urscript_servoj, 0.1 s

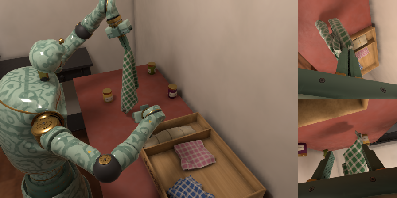R joints 111 62 -93 104 -60 69 101, 517 -161 140, -1 81 -59, -100 -1 0, 60. L joints 141 10 -70 66 155 -135 -7, 519 13 408, 31 -22 -93, 77 -51 38, 2. Torso joints 197. Base. Camera 239 -1020 906, 28 75 -60, 93 -35 -1
servoj([1.9459, 1.0761, -1.6232, 1.8176, -1.0552, 1.1978, 1.7551]) # right
rq_move(117) # right
servoj([2.4657, 0.1712, -1.2259, 1.1592, 2.7021, -2.3584, -0.1281]) # left
rq_move(251) # left
set_torso([0.197])
set_base([0.000, 0.000, 0.0000])

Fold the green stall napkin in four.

servoj([2.4336, 0.1548, -1.1636, 1.1532, 2.7016, -2.4304, -0.3140]) # left
rq_move(253) # left
